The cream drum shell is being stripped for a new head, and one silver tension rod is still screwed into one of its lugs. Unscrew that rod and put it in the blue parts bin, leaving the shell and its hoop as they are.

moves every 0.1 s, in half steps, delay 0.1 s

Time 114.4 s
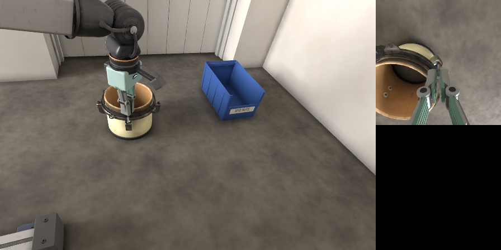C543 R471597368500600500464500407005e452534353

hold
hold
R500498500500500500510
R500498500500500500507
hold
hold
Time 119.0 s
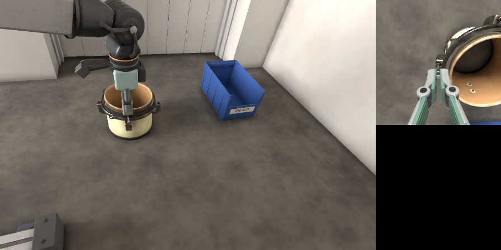C543 R471597368500600500451500587005e453534353

R500500500501350498500
R500500500501350498500
R500500500500350500500
R500500500500350500500
R500500500500350500500
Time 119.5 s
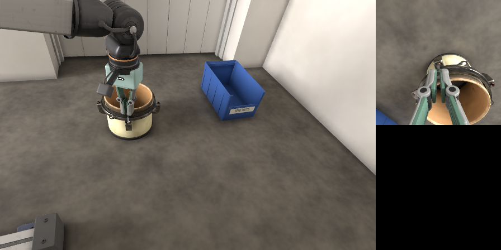C543 R471597368500600500401500488005e452534353

R500500500500352500500
R500498500500352500500
R500498500500350500500
R500498500500376500500
R500498500500422500500
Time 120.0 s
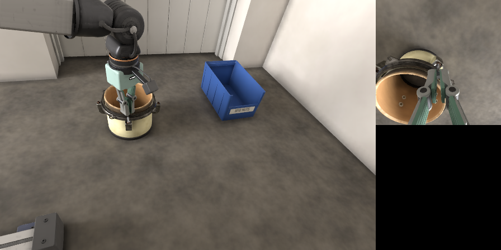C543 R471597368500600500456500410005e452534353

R500498500500464500500
hold
hold
hold
R500498500500500500510
R500498500500500500507
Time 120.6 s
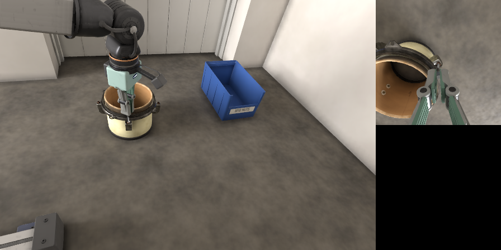C543 R471597368500600500465500406005e452534353

hold
hold
R500500500500508500500
R500500500500548500500
R500500500500592500500
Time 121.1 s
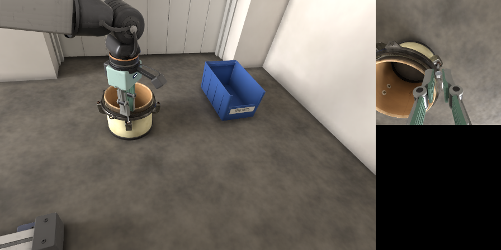C543 R471597368500600500459500409013e452533353

R500502500500628500500
R500502500500642500500
R500502500500648500500
R500500500500650500500
R500500500500650500500
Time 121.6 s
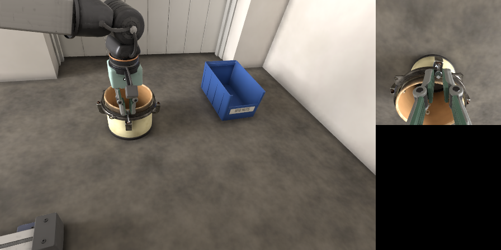C543 R471597368500600500401500483013e452534353

R500500500500650500500
R500500500500648500500
R499500502500648500500
R499500502500650500500
R500500500500650500500
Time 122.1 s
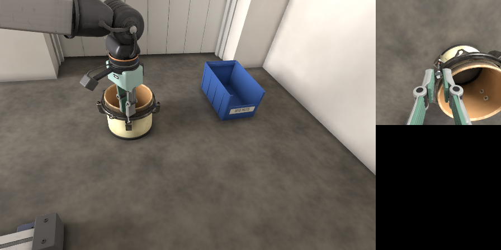C543 R471597368500600500438500578013e452534353

R500500500500650500500
R500500500500650500500
R500500500500650500500
R500500500500650500500
R500500500500650500500
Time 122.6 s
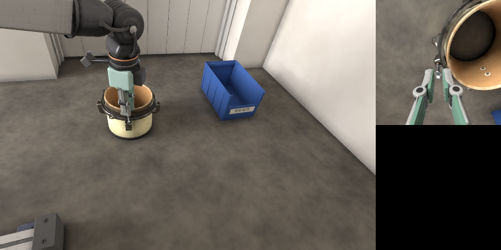C543 R471597368500600500539500592013e452534353

R500500500500650500500
R500500500500648500500
R500500500500648500500
R500500500500650500500
R500500500500642500487
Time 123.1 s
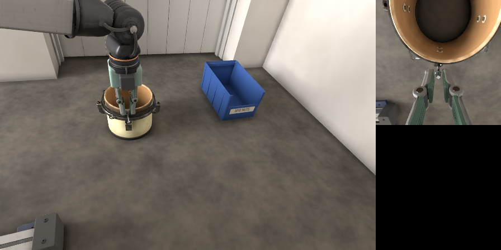C543 R471597368500600500599500510013e452534353

R500500500501602498500
R500500500501556498500
hold
hold
hold
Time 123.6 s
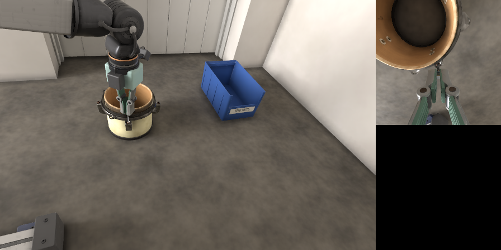C543 R471597368500600500594500465005e452534353

R500500500500492500500
R500500500500452500500
R500500500500406500500
R500500500500372500500
R500500500500358500500
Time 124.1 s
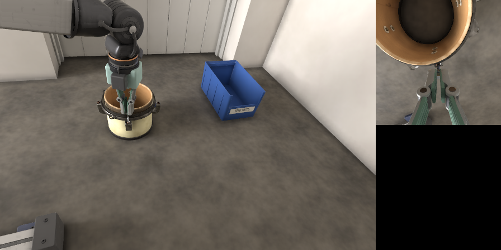C543 R471597368500600500600500506005e452534353

R500500500500354500500
R500500500500352500500
R502500501500350500500
R502500501500350500500
R502500501500350500500
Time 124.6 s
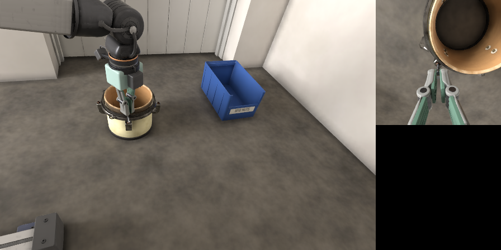C543 R471597368500600500543500590005e452534353

R500500500500350500500
R500500500501350498500
R500500500501350498500
R502500501501350498500
R502500501498350499500
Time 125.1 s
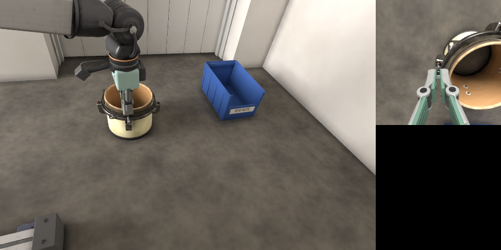C543 R471597368500600500442500581005e452533353

R502500501498352499500
R500500500500352500500
R500500500500350500500
R500500500500350500500
R500500500501350498500
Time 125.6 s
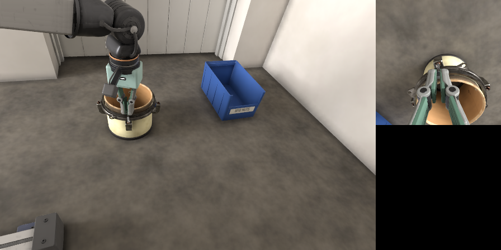C543 R471597368500600500401500488005e453533353

R500500500501350498500
R500498500500350500500
R500498500500358500500
R500498500500398500500
hold
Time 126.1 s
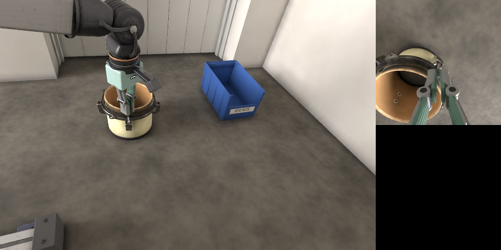C543 R471597368500600500457500410005e452533353

hold
R500498500500494500500
hold
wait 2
R500498500500500500510
R500498500500500500507
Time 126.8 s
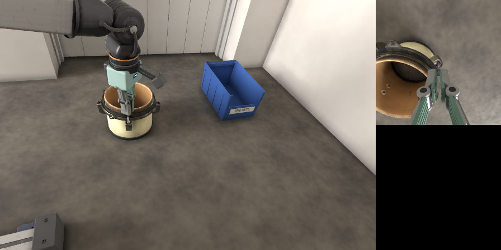C543 R471597368500600500465500406005e452533353

hold
hold
R500500500500526500500
R500500500500572500500
R500502500500614500500
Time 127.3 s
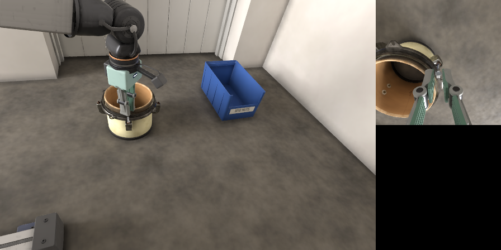C543 R471597368500600500459500409013e452533353

R500502500500636500500
R500502500500646500500
R500500500500648500500
R500500500500650500500
R500500500500650500500
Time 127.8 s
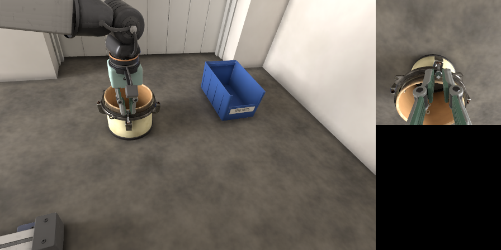C543 R471597368500600500401500483013e452533353

R500502500500650500500
R500502500500650500500
R500500500500648500500
R500500500500648500500
R500500500500650500500
